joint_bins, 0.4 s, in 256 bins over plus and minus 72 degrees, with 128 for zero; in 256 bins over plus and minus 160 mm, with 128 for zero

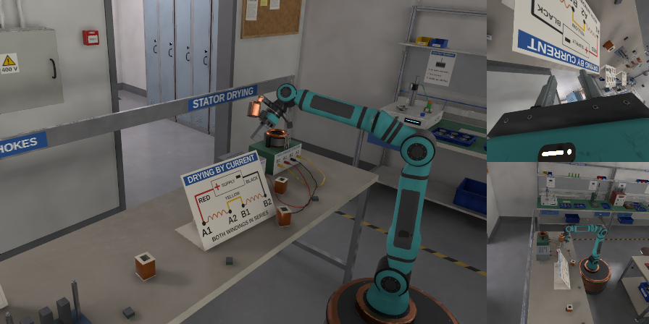R joints -26 -2 86 32 73 -36, 592 391 352, 12 63 -77, -87 44 22, 45. Base. Camera -643 1427 949, 72 -57 -40, -60 -80 6

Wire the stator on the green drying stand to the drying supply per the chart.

128 117 134 105 122 155 162 128 128 128
